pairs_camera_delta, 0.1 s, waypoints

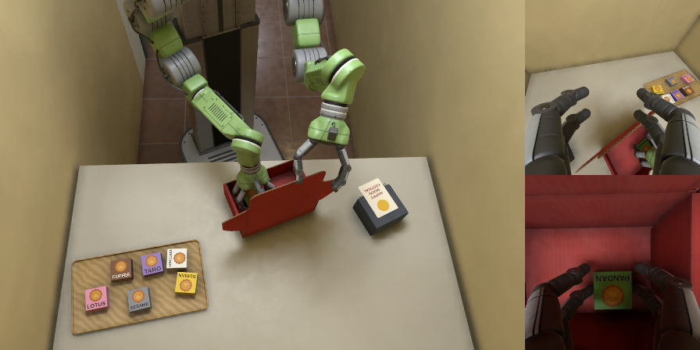R -23 80 1351, 7 67 74, -92 33 -21, 62, tips 18 -39 146, 18 40 147, -18 36 147, -18 -36 146. L 129 12 1000, -19 95 24, -98 -20 4, 68, tips 18 42 147, 18 -42 147, -18 -42 147, -18 42 147. Base. Camera 1288, 5 -43 -90

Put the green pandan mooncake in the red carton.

R: position x=+1 y=-5 z=-12 grip=-1 thumb thumb_x=+0 thumb_y=+0 thumb_z=+0 index index_x=+0 index_y=+0 index_z=-1 middle middle_x=+0 middle_y=+1 middle_z=+0 ring ring_x=+0 ring_y=-1 ring_z=+1 | L: position x=-1 y=+0 z=+0 rotation rx=+0.1 ry=-0.2 rz=+0.0 grip=+1 thumb thumb_x=+0 thumb_y=+0 thumb_z=+0 index index_x=+0 index_y=+0 index_z=+0 middle middle_x=+0 middle_y=+0 middle_z=+0 ring ring_x=+0 ring_y=+0 ring_z=+0 | base forward=+0 left=+0 turn_left=+0.0
